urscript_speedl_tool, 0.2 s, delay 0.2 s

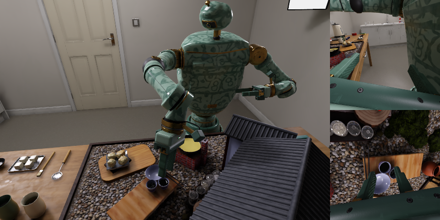R -11 419 385, -18 93 -32, -44 -37 -82, 41. L 379 395 865, -100 7 7, 8 28 96, 110. Camera 1348, -2 49 87, 100 3 0

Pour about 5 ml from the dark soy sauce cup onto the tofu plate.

speedl(in_tool([0.002, -0.003, 0.060, 0.00, 0.00, 0.00]), a=5) # right
rq_move(159) # right
speedl(in_tool([0.000, 0.000, 0.000, 0.00, 0.00, 0.00]), a=5) # left
rq_move(0) # left
